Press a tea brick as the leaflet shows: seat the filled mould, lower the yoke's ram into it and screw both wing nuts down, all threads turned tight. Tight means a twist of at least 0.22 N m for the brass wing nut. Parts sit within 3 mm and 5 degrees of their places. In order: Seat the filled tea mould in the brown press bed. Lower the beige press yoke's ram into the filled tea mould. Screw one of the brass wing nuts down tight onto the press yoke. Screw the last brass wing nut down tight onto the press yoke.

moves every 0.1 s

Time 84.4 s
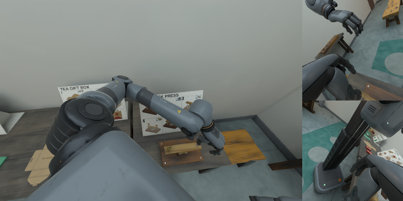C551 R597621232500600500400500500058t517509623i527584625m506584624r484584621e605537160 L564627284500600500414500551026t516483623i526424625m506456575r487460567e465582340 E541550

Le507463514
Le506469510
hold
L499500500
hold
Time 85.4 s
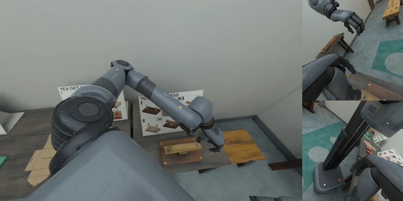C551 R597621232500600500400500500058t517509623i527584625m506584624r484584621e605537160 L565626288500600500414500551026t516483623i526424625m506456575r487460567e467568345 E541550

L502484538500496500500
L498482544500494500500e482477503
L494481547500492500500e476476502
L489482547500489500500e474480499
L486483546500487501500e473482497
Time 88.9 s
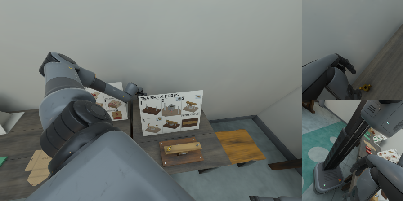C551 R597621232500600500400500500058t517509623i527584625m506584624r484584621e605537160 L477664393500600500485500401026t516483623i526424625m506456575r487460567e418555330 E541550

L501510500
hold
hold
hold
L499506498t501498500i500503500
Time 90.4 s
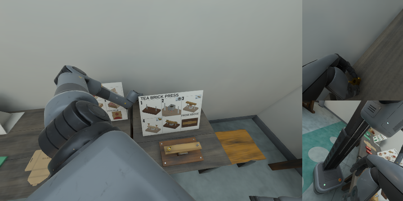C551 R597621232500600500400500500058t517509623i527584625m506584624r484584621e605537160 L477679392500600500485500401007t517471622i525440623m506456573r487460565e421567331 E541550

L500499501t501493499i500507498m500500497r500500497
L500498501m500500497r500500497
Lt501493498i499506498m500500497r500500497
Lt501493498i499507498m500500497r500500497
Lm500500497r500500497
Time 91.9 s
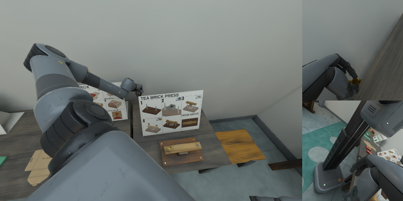C551 R597621232500600500400500500058t517509623i527584625m506584624r484584621e605537160 L476652393500600500469500405005t516470623i525441624m506455563r486458557e415547328 E541550

L507463495500510500500
L509463494500511500500
L512463493500512500500t503493499i499508498
L518460489499515500500t503496500i500504499
L523458486499518500500t503497500m500500502r500501501
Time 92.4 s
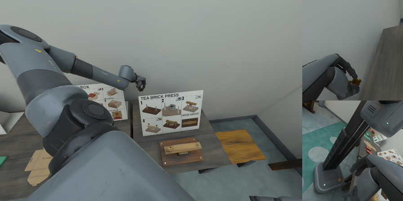C551 R597621232500600500400500500058t517509623i527584625m506584624r484584621e605537160 L483630388500600500447500415006t517470624i525441625m506455563r486457557e412533321 E541550

L527459482500520500500t502496499r500501502
L531462479500520500500m500501503r500501503
L534466476499521500500
L536470473499523500500t501494498
L537475471500523500500i500505498r500500499
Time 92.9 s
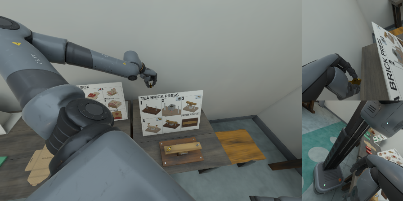C551 R597621232500600500400500500058t517509623i527584625m506584624r484584621e605537160 L501611375500600500418500443006t517470623i525440625m506456567r487458560e412527317 E541550

L538479469500523500500t501493499i499506498m500499499
L540484467499523500500t501493499i499507498m500499498r500500498
L540488466499523500500t501492498i499508497r500499498
L540493465499522500500t502492498m500500498
L539497464500522500500
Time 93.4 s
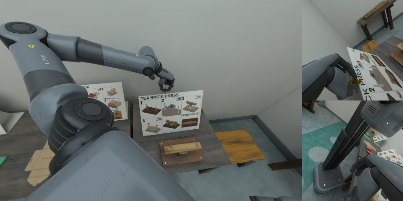C551 R597621232500600500400500500058t517509623i527584625m506584624r484584621e605537160 L523604356499600500401499483005t516470623i525441624m506455564r486457557e416532325 E541550

L538501463500521499500t502494498i499506498e522515523
L537504462499521499500t502497499i499503499
L536508461499520500500m500500502r500501502
L535512461500519500500
L534515461500517499500m500500503r500501502
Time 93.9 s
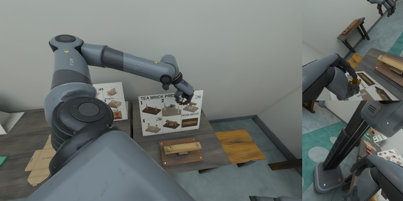C551 R597621232500600500400500500058t517509623i527584625m506584624r484584621e605537160 L544609335499600500402499522006t517470623i525440624m506455566r487458558e431543338 E541550

L532518461500516499500
L529521461500515499500t502495499i500504499r500500501e536523514
L527524461500513500500t501494499i499505498
L526526461500511500500t501493499i499507498m500500499r500500499
L524529461499509499500t501493498m500500498
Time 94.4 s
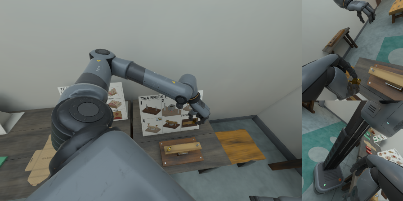C551 R597621232500600500400500500058t517509623i527584625m506584624r484584621e605537160 L559622313499600500411499546006t517470623i525441624m506455567r487458559e451557345 E541550

L521532463499507499500t502492498i499508497m500500497r500499498
L518534465500505499500t502491498i499509497r500499498
L515536468500503499500
L511535473t502490498i499509497
L506528484
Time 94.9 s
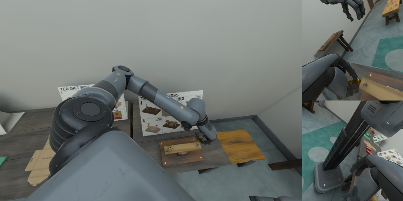C551 R597621232500600500400500500058t517509623i527584625m506584624r484584621e605537160 L568640297499600500415500552005t516469623i525441624m506455564r486457557e466574343 E541550

L502520494
L499511499t503493498i499508497m500500499
Lt503496499i500505499
Lt503497499i500504499m500500501r500501501
Lt502496499m500500503r500501502
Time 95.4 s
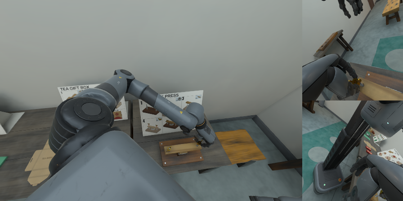C551 R597621232500600500400500500058t517509623i527584625m506584624r484584621e605537160 L568646295500600500414500552006t517470623i525440625m506455564r487458557e467578342 E541550

Lr500501503
L501502499m500500503
L501503499
L501504499
L501505499
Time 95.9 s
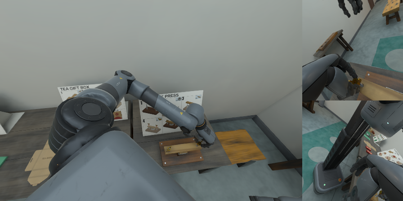C551 R597621232500600500400500500058t517509623i527584625m506584624r484584621e605537160 L569647294500600500414500552006t518470623i525440625m506455567r487458560e468579341 E541550

L500505499
L500504499
L500505500
L500505500
L499505500
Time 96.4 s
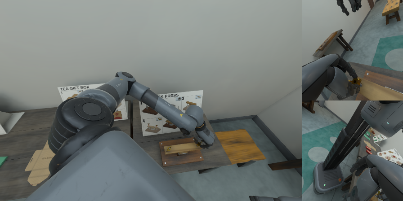C551 R597621232500600500400500500058t517509623i527584625m506584624r484584621e605537160 L569650294500600500414500552006t518470623i525440625m506455567r487458560e468580341 E541550

L499505500
L500505500e502500500
L500505500e503499500
L500504500
L500504500
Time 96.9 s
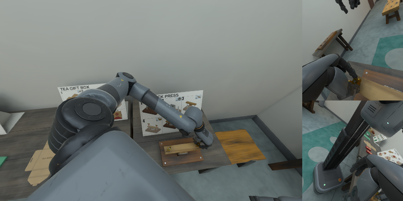C551 R597621232500600500400500500058t517509623i527584625m506584624r484584621e605537160 L569653294500600500414500552006t518470623i525440625m506455567r487458560e469581340 E541550

Lt500496499
L500501500
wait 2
Lt501496499i500503499
L499499500t500499500i500501500
L494498499t500501500i500499500
L488497498i500499500
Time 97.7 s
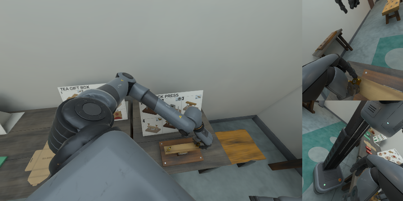C551 R597621232500600500400500500058t517509623i527584625m506584624r484584621e605537160 L568653294500600500414500552007t517471623i525439625m506455567r487458560e468581340 E541550

L482497499t500503500i500499499
L479497503t500503500i500498500
L480499512t500506500i501493500m500500501r500500501
L485500521t500511500i501489499m500501504r500501504
L497500525t500509500i501488499m500501505r500501505
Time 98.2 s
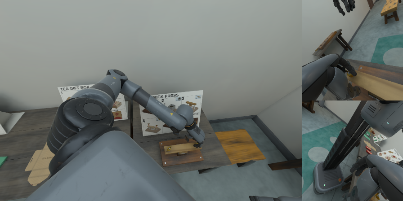C551 R597621232500600500400500500058t517509623i527584625m506584624r484584621e605537160 L559652297500600500414500552016t517476623i525431626m506455568r487458560e458577342 E541550

L509500524i501491499m500500505r500501505
L519500514m500500504
L525500503r500500502
L522501489
L514501479i500498500
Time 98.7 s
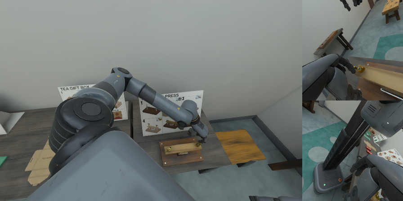C551 R597621232500600500400500500058t517509623i527584625m506584624r484584621e605537160 L566652304500600500414500552027t517483623i526423624m506456575r487460566e466577342 E541550

L500500475
L488499477501500500500
L479499487i500500501
L475500499
L480501512i500503500
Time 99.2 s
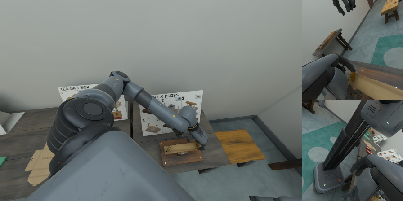C551 R597621232500600500400500500058t517509623i527584625m506584624r484584621e605537160 L560652295500600501414500551029t517483623i527419625m506456575r487459566e460579341 E541550

L489501521i499505500
L502501524i499507500
L514501521i499508500
L522500511e521496503
L526500500i500503499
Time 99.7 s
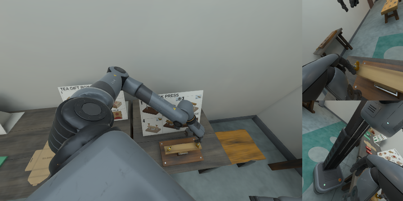C551 R597621232500600500400500500058t517509623i527584625m506584624r484584621e605537160 L563652304500600500415500552025t517483623i526427625m506456575r487459566e462575343 E541550

L521501489
L512501480i500497500
L499500477i500494501
L486500478i501493501
L477500488
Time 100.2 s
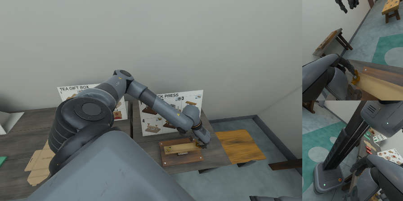C551 R597621232500600500400500500058t517509623i527584625m506584624r484584621e604537160 L565652296500600501414499551026t517483623i526425625m506456575r487459566e465579341 E541550

L475499500i500498500
L482500514
L492501522i500503500
L505501524i500504500
L516500520i499505500
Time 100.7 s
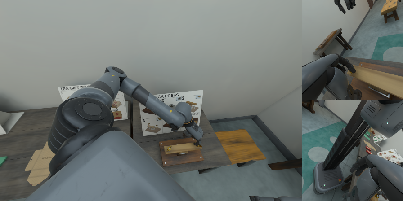C551 R597621232500600500400500500058t517509623i527584625m506584624r484584621e605537160 L558652302500600500414500552028t517483623i526421625m506456575r487459566e459575343 E541550

L523500509i499505500
L525500497
L519501486
L510501478i500497500
L497501477i500495500
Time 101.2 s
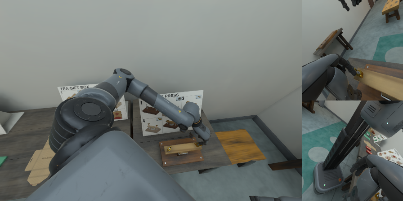C551 R597621232500600500400500500058t517509623i527584625m506584624r484584621e605537160 L567652299500600500414500552024t517483623i526429625m506456575r487459566e467578341 E541550

L484500480i500495500
L477500491i500496500
L476500503
L484500516
L494501523i500504500e495484505
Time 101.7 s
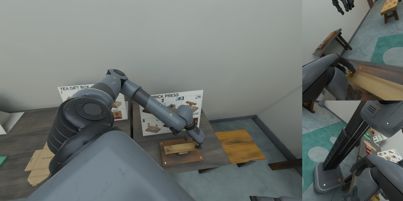C551 R597621232500600500400500500058t517509623i527584625m506584624r484584621e605537160 L558652298500600500414500552029t517483623i527420625m506456575r487459566e459577342 E541550

L508501523i499505500
L518500518i499506500
L524500507i500505500
L525500494
L517501484
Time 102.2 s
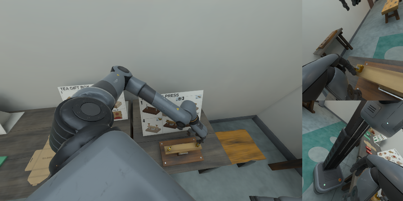C551 R597621232500600500400500500058t517509623i527584625m506584624r484584621e605537160 L566652303500600500415500552024t517483623i526429625m506456575r487459566e466575343 E541550

L507501477i500496500
L494501477
L481500481500499500500i500495500
L474499492500493500500i500496501
L475499504500486500500
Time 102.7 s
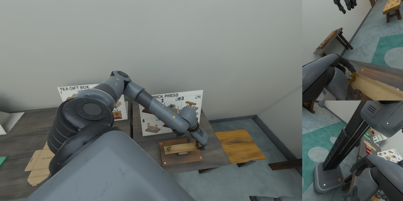C551 R597621232500600500400500500058t517509623i527584625m506584624r484584621e604537160 L561652295500600501412499547028t517483623i526421625m506456575r487459566e460580341 E541550

L482500513500478500500i500502500
L491500516500472501500i500505499
L494493504501466501500i499507499
L498486494502461501500i499509499
L510485495501456500500i499507499e512541473
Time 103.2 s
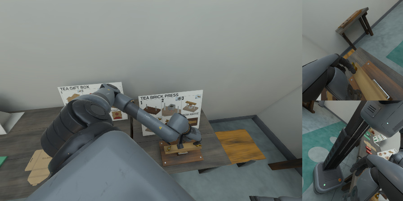C551 R597621232500600500400500500058t517509623i527584625m506584624r484584621e605537161 L555650297499600500400499494026t517483623i526425625m506456575r487459566e448594332 E541550

L523490498500453499500i500502500e534542471
L530495498501453500500i500499500
L529497496501457501500
L518497495501473500500i500498500
L506499497
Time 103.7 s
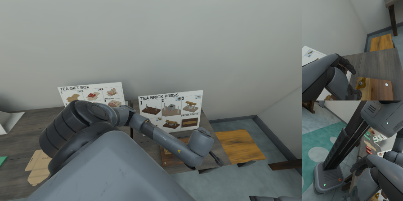C551 R597621232500600500400500500058t517509623i527584625m506584624r484584621e604537160 L566646295500600500433500426026t517483623i526425624m506456575r487459566e468612316 E541550

hold
L499500501
L501501500500502500500t500497500i500502500
L502505498500507500500t500495500i500504500
L501510498500512500500
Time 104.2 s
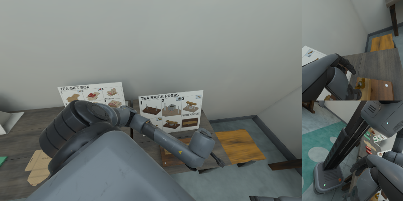C551 R597621232500600500400500500058t517509623i527584625m506584624r484584621e605537160 L567647295500600500430500429023t517481623i526427624m506456575r487459566e468612316 E541550

L500513499500509500500t500496500i500504500
L499514501t500496500i500503500
L499512500i500503500e499499501
L500508499t500496500i500503500
L501504500t500496500i500503500
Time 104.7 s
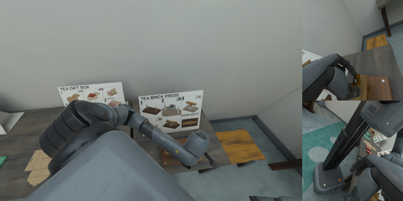C551 R597621232500600500400500500058t517509623i527584625m506584624r484584621e605537160 L567654295500600500424500434015t517476623i525432624m506456575r487459566e466611317 E541550

L500502500500502500500t500496500i500503500
L500500500500512500500t500496500i500503500
L500500500500524500500t500496500i500503500
L501500501499537500500t500496500i500503500
L501500500499547500500t500496500i500503500e491463536
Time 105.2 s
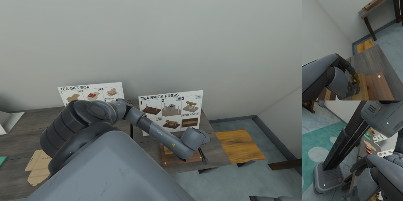C551 R597621232500600500400500500058t517509623i527584625m506584624r484584621e605537160 L568654295499600501407499464008t517471624i525436624m506456575r487459566e463605324 E541550

L501500500499551499500t500501500i500503501
L501500499498550500500t498493498i499506498m500500499
L501501497498546500500t497484495i499515495m500500497r500500497
L500501496499538500500t495477492i498522491
L499500497499522500500m500500497r500500497e518469512
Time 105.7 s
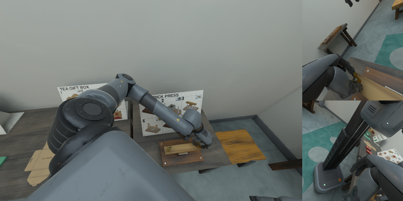C551 R597621232500600500400500500058t517509623i527584625m506584624r484584621e605537160 L569654295499600501411499546010t526471624i525434625m506456572r487459564e469580340 E541550

L498500496499509500500t493478493m500500497r500500497
Lm500500497r500500497
hold
Lm500500497r500500497
L498500496500507500500
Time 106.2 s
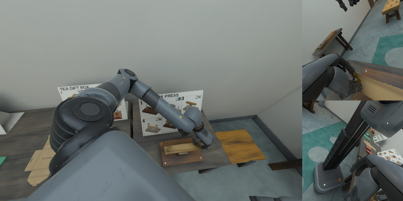C551 R597621232500600500400500500058t517509623i527584625m506584624r484584621e605537160 L569654295500600500414500552008t525470624i525435625m506456568r487459560e471577341 E541550

L498500496500514500500
L499500496500517500500m500500497r500499498
L498500496500517501500
L498500496500513501500
L497500496m500499498r500499499
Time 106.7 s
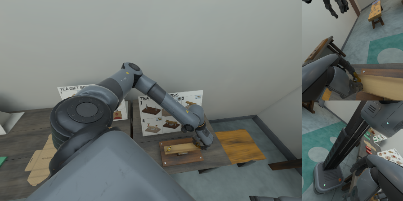C551 R597621232500600500400500500058t517509623i527584625m506584624r484584621e605537160 L569654295500600501427499568008t527470624i525435625m506456565r487458557e477571343 E541550

L496500496499504500500
hold
L497500496
Lt494479493
L496500497500494501500t494482494i498517494m500500501r500500501
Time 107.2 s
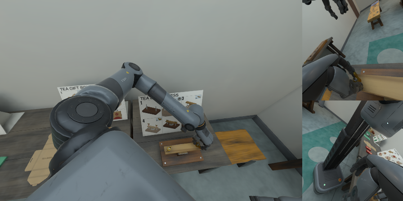C551 R597621232500600500400500500058t517509623i527584625m506584624r484584621e605537160 L569654295500600500427500568009t527470624i525435625m506455563r486458557e477570343 E541550

L496500497500480501500t493495498i500505498m500501505r500501504
L497499497500473501500t493509500i501493500m500501510r500502508
L498498498500475500500t493514500i501489500r500500507
L499494499500482500500t493515500i501488500m500499506r500500506
L500489500t496508500m500500503r500501503
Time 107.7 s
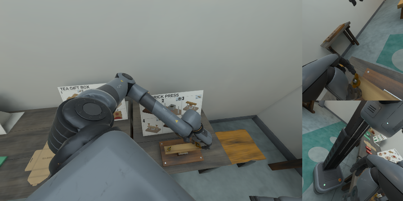C551 R597621232500600500400500500058t517509623i527584625m506584624r484584621e605537160 L568653295499600500406499534026t517482623i526425625m506456573r487459566e468582340 E541550

L499484502501498500500i500498500m500500502r500501502
L495477505
L488474511t500499500
L478474519
L472477523
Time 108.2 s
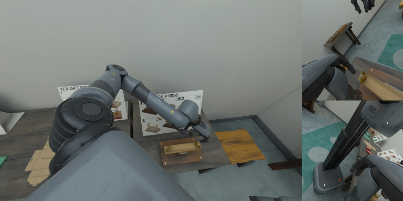C551 R597621232500600500400500500058t517509623i527584625m506584624r484584621e605537160 L561640301500600501406500534027t516483623i526424625m506456575r487460567e460573343 E541550

L471483524
L476488521
L484492514
L491495508
L496498503
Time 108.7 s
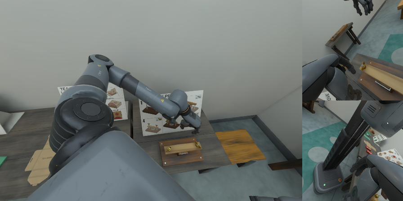C551 R597621232500600500400500500058t517509623i527584625m506584624r484584621e605537160 L551634309500600501406500534026t516483623i526424625m506456575r487460567e447562344 E541550

hold
hold
hold
hold
hold
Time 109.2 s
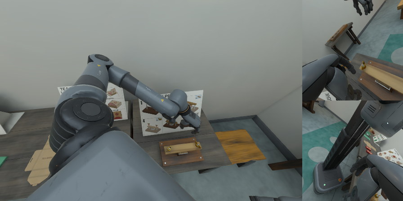C551 R597621232500600500400500500058t517509623i527584625m506584624r484584621e605537160 L551635309499600501406499534026t517483623i526424625m506456575r487460567e447562344 E541550

hold
hold
hold
hold
hold
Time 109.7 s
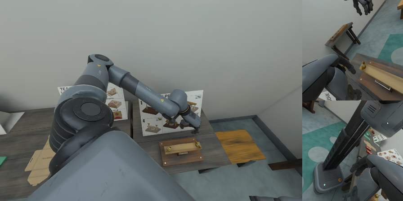C551 R597621232500600500400500500058t517509623i527584625m506584624r484584621e605537160 L551635309499600501406499534026t517483623i526424625m506456575r487460567e447562344 E541550

done
